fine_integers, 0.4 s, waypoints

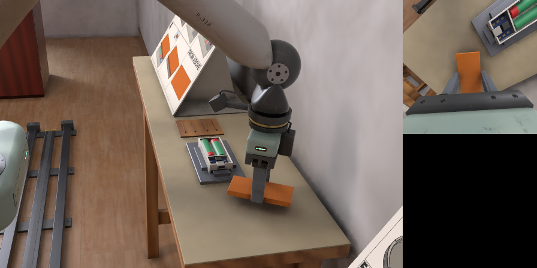R 575 -186 33, 0 0 -100, 49 87 0, 49. Camera 314 -806 490, 21 86 -47, 98 -21 4
57480,-18595,3316,7894,30389,29,4949

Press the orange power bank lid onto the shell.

55408,-13041,6338,14098,28018,714,4066
